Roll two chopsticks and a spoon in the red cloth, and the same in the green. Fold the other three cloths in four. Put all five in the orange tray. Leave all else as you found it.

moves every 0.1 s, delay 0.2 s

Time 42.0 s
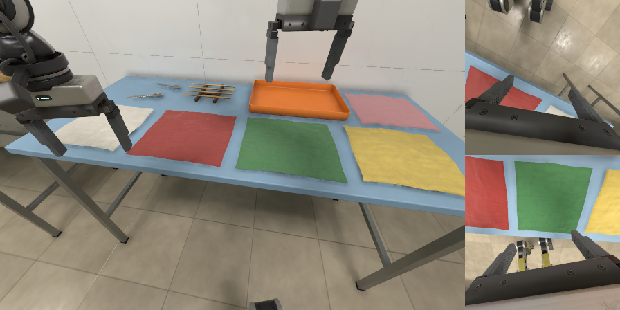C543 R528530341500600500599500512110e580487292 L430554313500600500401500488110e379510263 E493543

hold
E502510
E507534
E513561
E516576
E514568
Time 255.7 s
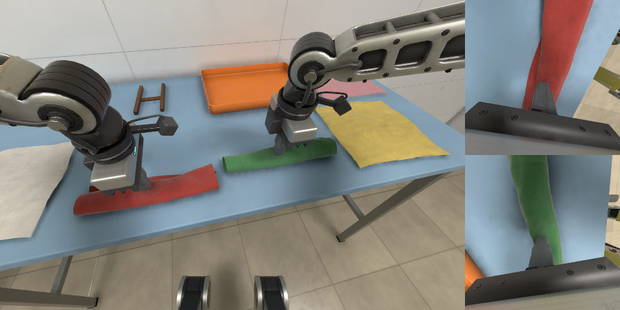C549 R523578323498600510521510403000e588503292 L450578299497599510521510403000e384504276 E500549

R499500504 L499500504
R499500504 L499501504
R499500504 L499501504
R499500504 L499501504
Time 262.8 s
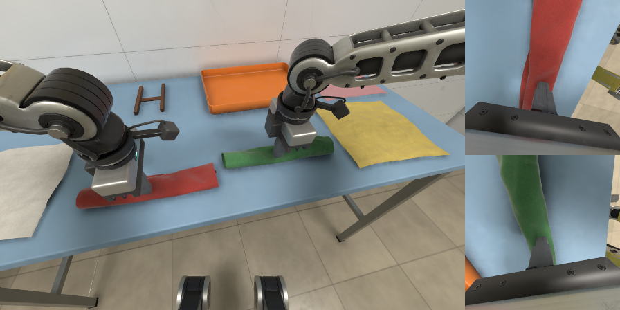C549 R523580323498600510521510403000e589505292 L450579298497599510521510403000e384505277 E500549

R499501503 L499501504
R499501503 L499501504
R500501503 L499502503
R500501503 L500502503
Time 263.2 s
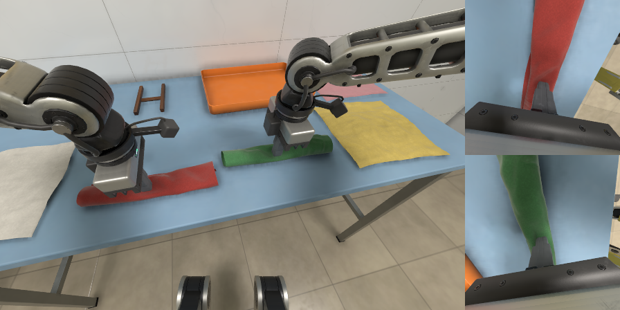C549 R522580324498600510522510403000e588505293 L450579299497599510521510403000e384505277 E500549

L500501502
hold
hold
hold
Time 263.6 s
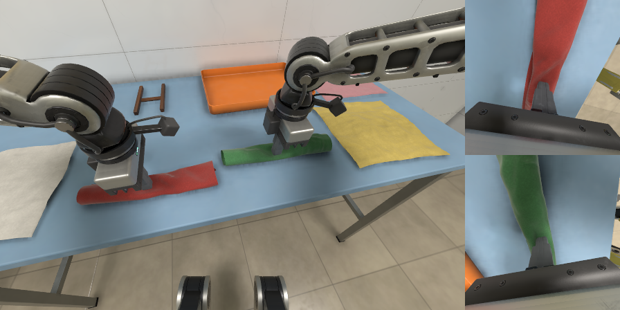C549 R522580325498600510522510403000e588505293 L450579300497599510521510403000e384505277 E500549

R500501501
R500500501 L500501501
R500499501 L499501502
R500498501 L499501502
L499501502
R499499501 L500501502
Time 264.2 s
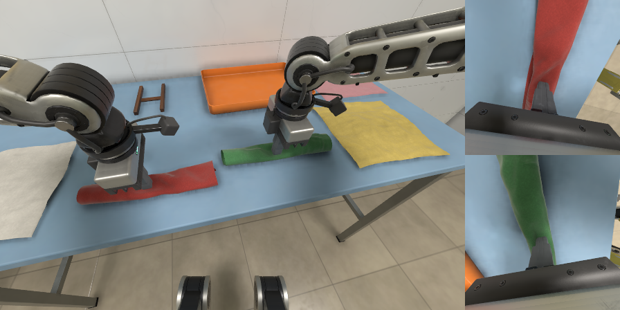C549 R522580325498600510522510403000e588505293 L449579300497599510521510403000e384505277 E500549

R499499502 L500501502
L500501502
R500500502 L499501502
R500500502 L499501503
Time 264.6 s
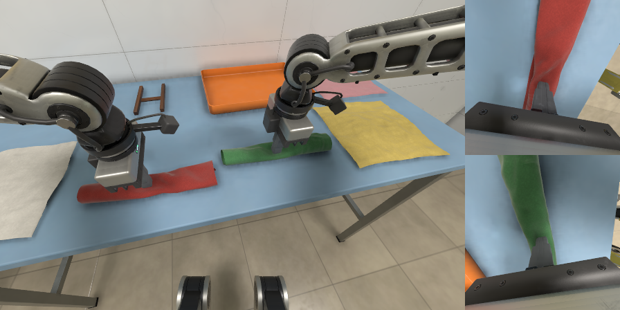C549 R522579325498600510521510403000e587505293 L449579301497599510521510403000e384505277 E500549

R499500503 L499501503
R499500503 L500501503
R500501503 L500501503
R500501502 L499501503
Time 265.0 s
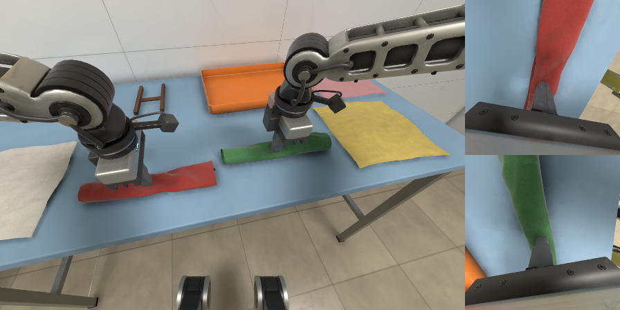C549 R522579326498600510521510403000e587505293 L449579302497599510521510403000e384505277 E500549

R499500503 L499501503
R499500503
R499500504 L500501503
R499500504 L499501503
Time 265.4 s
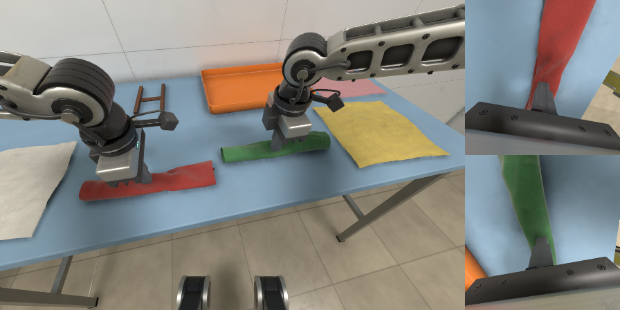C549 R522579327498600510522510403000e586505294 L449579304497599510521510403000e384505277 E500549

R499500504 L499502503
R499500504 L499502503
R499500505 L500502504
R499500505 L499502503
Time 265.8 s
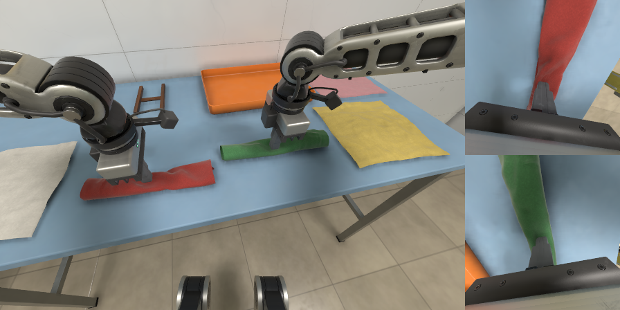C549 R522579329498600510521510403000e586506294 L448579305498599510521510403000e384506277 E500549

R499500505 L499502503
R499500504 L499502503
R499500504
R499500503 L500501502
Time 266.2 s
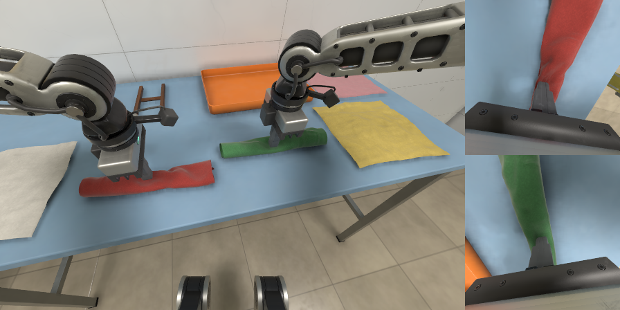C549 R521579331498600510522510403000e585506295 L448579306497599510521510403000e384506277 E500549

hold
hold
hold
hold
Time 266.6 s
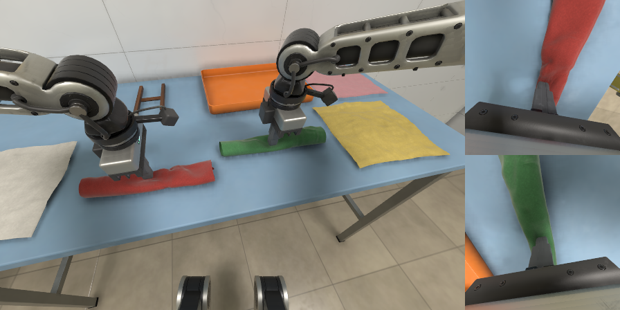C549 R521579332498600510521510403000e584506295 L448580307497599510521510403000e384506277 E500549

hold
R500497500 L500496500
R500493500 L500492500
R500489500 L500489500
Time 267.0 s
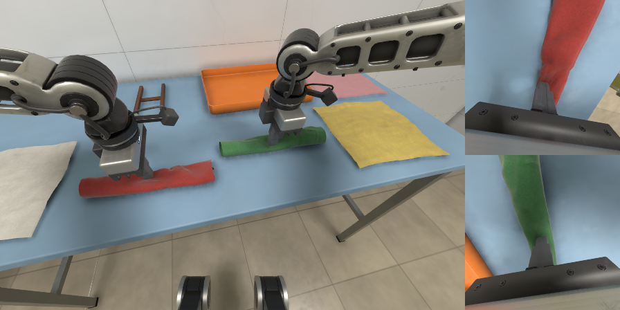C549 R521579332498600510522510403000e584506295 L448580307497599510521510403000e384506277 E500549

R500487500 L500487500
R500486500 L500487500
R500487500 L500488500
R500490500500502500500 L500490500499502500500
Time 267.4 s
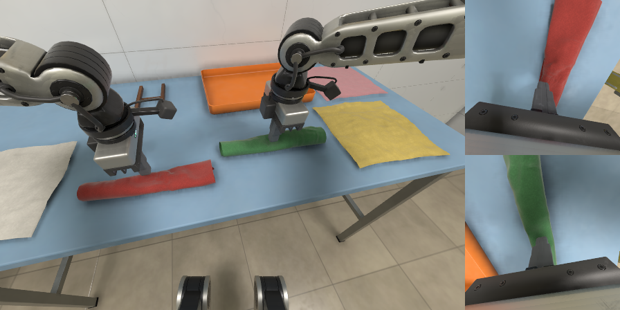C549 R521575332498600510522510403000e585504294 L448575307497599510521510403000e383504276 E500549

R500492501500503500508 L500491501499503500508
R499492502499506500500 L500492504499506500500
R497493502498508500505 L501492508499508500503
R495493503498509500500 L501493513498509500500e505495504
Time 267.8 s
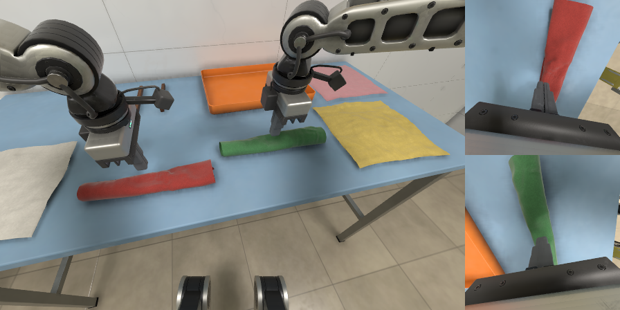C549 R521570332498600510519510402004e585502294 L448571307498600509519510402006e383503275 E500549

R494493504499509500504 L501493518498509500504
R492493505499509500500 L500493523498509500500
R490494506498509500504 L501494526498510500504
R489495508498510500500 L501495530498510500500
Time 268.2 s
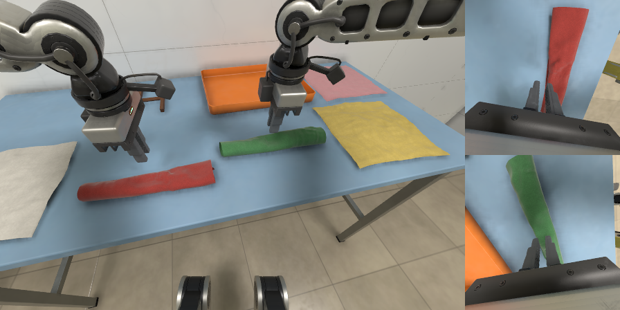C549 R519567333499600508507508401012e582501295 L448567312499600507507507400012e385502277 E500549

R488495509498510500504 L501495534499509500504
R487496509499509501500 L501495538499509500500
R486496510499509501504 L502495541498509500504e522499519
R485497511498509500500e479497505 L502496545498509500500
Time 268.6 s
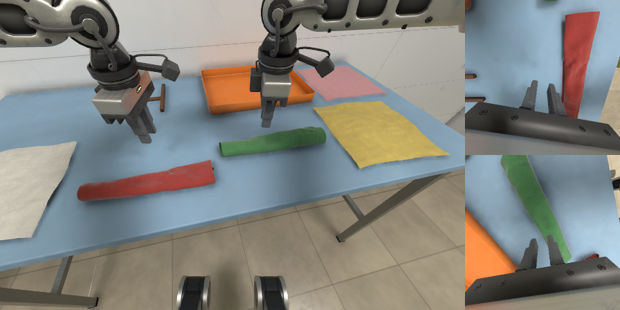C549 R514564337500600504491505401020e574500298 L449565327500600504491504401020e391502284 E500549

R483497511498509500504 L502497548499509500504
R482497512499509500500 L502497551499509500500
R483498512499509500500 L502498550499509500500
R486500511499507500500 L501499542500508500500
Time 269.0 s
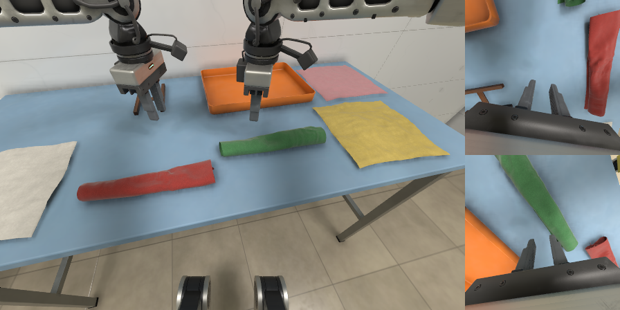C549 R508563341500600502479502402028e567500300 L450563344500600501479501402028e400503291 E500549

R490500507499505500500 L501500530500505500500
R495499503 L501500516
R498500501
L499500501501500501500
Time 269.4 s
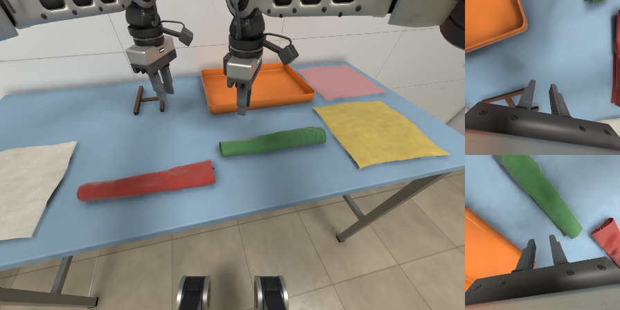C549 R502562345501600500469500405028e559501301 L450562361501600499468499405028e414507299 E500549

hold
hold
B500500503
B501500509
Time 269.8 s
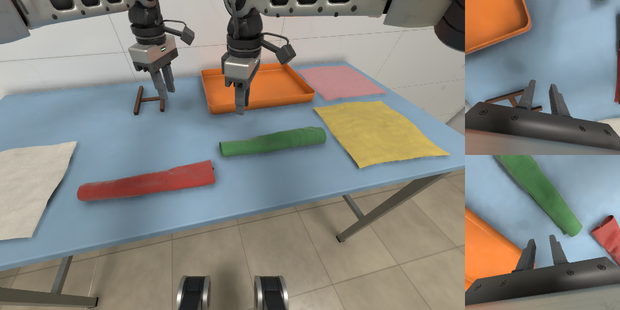C549 R501563345500600500468500405028e558501302 L450562363500600500468500405028e415507300 E500549

B501500515
B500500521
L499500499 B500500528
R499499500 B501500534
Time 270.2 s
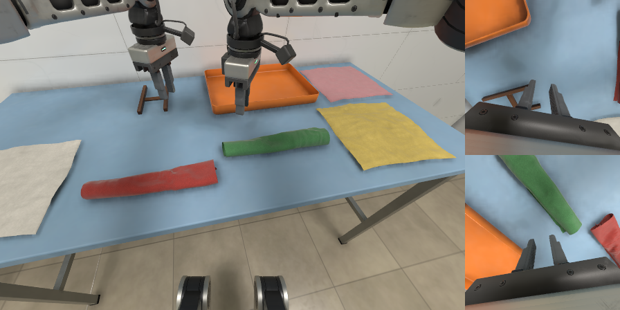C549 R501563345500600500468501405028e558501302 L450562363500600500468500405028e415507300 E500549

L499500500 B501500539
B501500544
B501500550
B501500555
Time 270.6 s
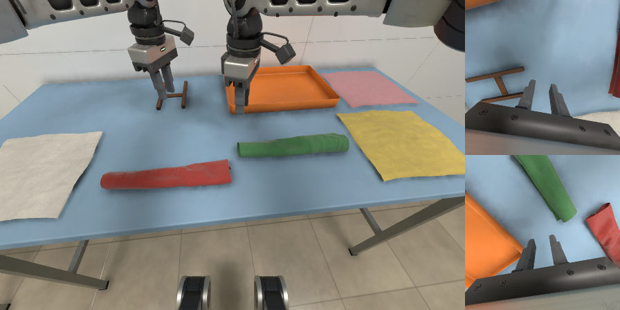C549 R501562346500600500468500405028e558501302 L450563363500600500468500405028e415507300 E500549

L499500500 B501500560
R499500500 B501500564
B501500568
B501500572
